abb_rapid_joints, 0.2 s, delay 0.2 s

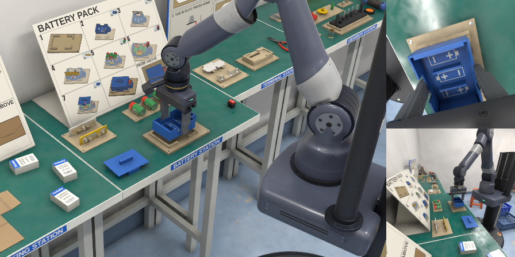R joints -11 36 97 0 47 -66, 466 78 47, 0 -1 -100, 97 -23 0, 69. Torso joints 455. Camera -287 1306 1081, 40 -70 -59, -85 -53 6
MoveAbsJ [-10.9,35.9,97.3,-0.4,47.0,-65.7], vmax, fine, tool0;
g_MoveTo 69.3;
Set_torso [455.0];

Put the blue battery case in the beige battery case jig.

MoveAbsJ [-11.3,37.4,97.3,-0.7,45.1,-65.1], vmax, fine, tool0;
g_MoveTo 49.8;
